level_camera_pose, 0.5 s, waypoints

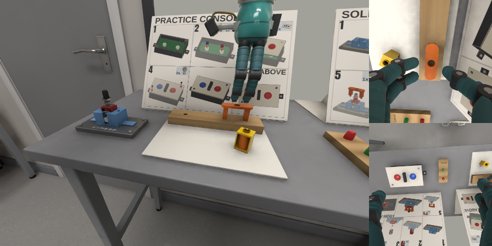R 370 -197 122, 0 100 0, -97 0 24, 126, tips 0 -75 146, 12 74 147, -12 74 147. L 119 85 303, 0 100 -1, 22 1 98, 33, tips 0 26 145, 12 -24 147, -12 -25 147. Base. Head 14 28. Camera 178, 0 47 88, 100 0 0
R593451280500600500403500524126t500500500i500500500m500500500 L530521326500600499522501598033t500500500i500500500m500500500 B500500500 E500500

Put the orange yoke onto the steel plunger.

L530526326500600499523501597026t500498500i500501500m500502500
